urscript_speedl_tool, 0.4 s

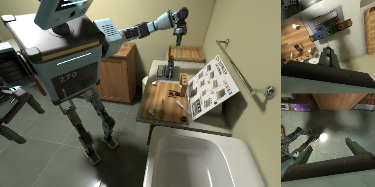R -374 360 274, 16 99 2, 8 1 -100, 110. L 292 371 1044, 1 100 1, 72 -1 69, 11. Base. Camera 657, -1 64 77, 100 1 0

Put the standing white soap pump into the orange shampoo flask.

speedl(in_tool([0.000, 0.000, 0.000, 0.00, 0.00, 0.00]), a=5) # right
rq_move(0) # right
speedl(in_tool([0.137, 0.097, 0.004, 0.00, 0.01, -0.15]), a=5) # left
rq_move(239) # left
set_base([0.000, 0.000, 0.000])
